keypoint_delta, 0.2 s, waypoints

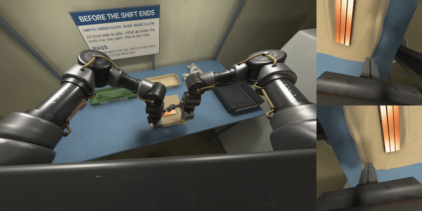R 162 627 309, 0 100 1, -24 -1 97, 2. L -13 622 253, 0 100 0, 24 0 -97, 2. Base. Head -3 57. Camera 670, 0 84 54, 100 0 0

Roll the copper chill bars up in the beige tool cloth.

R496483514499499505501499496 L496480518501499496499499505 B500500500
